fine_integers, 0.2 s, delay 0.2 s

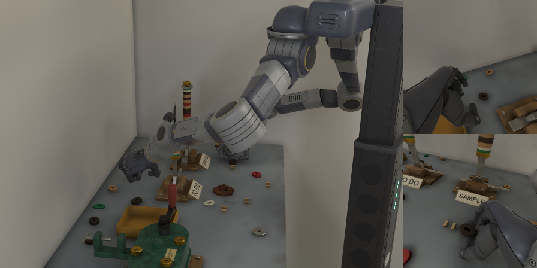R 426 -152 8, -21 46 -87, 91 41 0, 25, tips 16 19 107, 16 74 107, 6 44 74, -10 41 66, -21 39 59. L 480 314 113, 20 -45 -87, -91 -41 0, 25, tips 16 -19 107, 16 -75 107, 7 -44 74, -10 -40 66, -22 -39 60. Base. Camera -434 1482 782, 49 -80 -34, -85 -52 1
42560,-15185,836,-14561,-22417,-3898,2495,1642,1907,10670,1636,7440,10735,649,4362,7411,-961,4054,6588,-2138,3902,5942,47975,31417,11343,23436,-15167,6242,2486,1643,-1942,10664,1635,-7467,10722,654,-4388,7385,-990,-3992,6598,-2152,-3881,5958,0,0,0

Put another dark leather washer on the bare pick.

42312,-14715,-51,-14558,-22428,-3891,2443,1647,1840,10703,1638,7402,10777,650,4344,7369,-964,4046,6518,-2118,3905,5949,47984,31404,11341,23435,-15165,6243,2506,1561,-1922,10706,1630,-7472,10716,656,-4369,7369,-994,-3984,6601,-2130,-3877,5953,-2,-1,1
